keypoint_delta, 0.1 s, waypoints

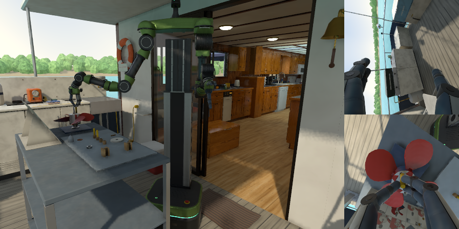R -780 259 1670, 1 100 -1, 97 -1 -26, 2, tips 0 -11 145, 12 7 147, -12 9 147. L 225 125 1182, -1 37 -93, 1 93 37, 126, tips 0 75 145, 12 -74 147, -12 -74 147. Base. Camera 456, 0 20 98, 100 0 0

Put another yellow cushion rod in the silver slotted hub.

R500506500505499499496500502t500502499i500499500m500499499 L500500500500500500501500500i500500500m500500500 B500499500
